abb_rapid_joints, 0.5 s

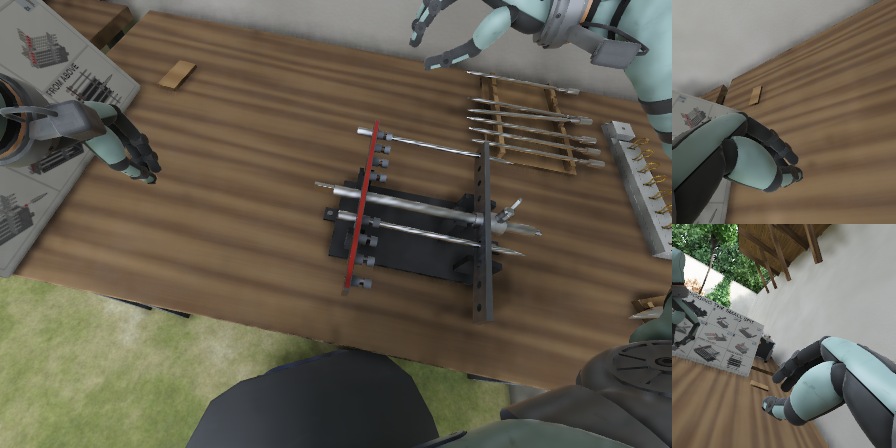R joints 35 76 8 117 133 -56 11, 501 -217 232, 12 65 -75, 65 51 56, 17, tips 13 25 104, 18 54 105, 3 54 105. L joints 100 77 -63 135 103 -92 117, 463 130 136, -10 -21 -97, -99 0 11, 3, tips 13 -32 105, 18 -47 105, 3 -47 105. Torso joints 129. Base. Camera 213 -21 413, 43 -17 -89, -24 -97 7
T_ROB_R: MoveAbsJ [35.0,76.3,7.7,116.6,132.6,-56.1,10.8], vmax, fine, tool0;
T_ROB_R: g_MoveTo 16.9;
T_ROB_R: Set_thumb [13.0,24.8,104.1];
T_ROB_R: Set_index [17.9,54.2,105.2];
T_ROB_R: Set_middle [3.2,54.4,105.0];
T_ROB_L: MoveAbsJ [99.5,77.3,-63.2,135.2,103.0,-91.7,116.6], vmax, fine, tool0;
T_ROB_L: g_MoveTo 2.7;
T_ROB_L: Set_thumb [12.9,-31.8,104.7];
T_ROB_L: Set_index [17.8,-46.8,104.9];
T_ROB_L: Set_middle [3.4,-47.5,105.1];
Set_torso [129.5];
Set_base [0.0,0.0,0.0];

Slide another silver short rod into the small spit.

T_ROB_R: MoveAbsJ [21.8,82.0,14.6,109.2,124.1,-55.6,13.1], vmax, fine, tool0;
T_ROB_R: Set_thumb [13.1,24.7,104.1];
T_ROB_R: Set_middle [3.1,54.9,105.0];
T_ROB_L: MoveAbsJ [81.8,83.5,-48.9,126.5,127.6,-65.7,60.4], vmax, fine, tool0;
T_ROB_L: g_MoveTo 2.9;
T_ROB_L: Set_thumb [13.6,-31.7,104.6];
T_ROB_L: Set_index [17.8,-46.9,105.6];
T_ROB_L: Set_middle [3.3,-46.8,105.5];
Set_base [0.2,0.1,0.0];
